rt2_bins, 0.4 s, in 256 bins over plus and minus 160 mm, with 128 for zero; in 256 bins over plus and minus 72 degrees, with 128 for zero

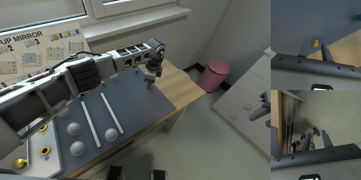R 301 -384 155, 0 0 -100, -38 -92 0, 36. L 524 -39 42, -1 0 -100, 98 -19 0, 36. Base. Head 5 52. Camera 115 6 509, 61 5 -79, 8 -100 0

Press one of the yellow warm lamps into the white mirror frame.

0 128 128 128 128 128 128 172 128 128 124 128 128 128 171 128 128 128 128 128
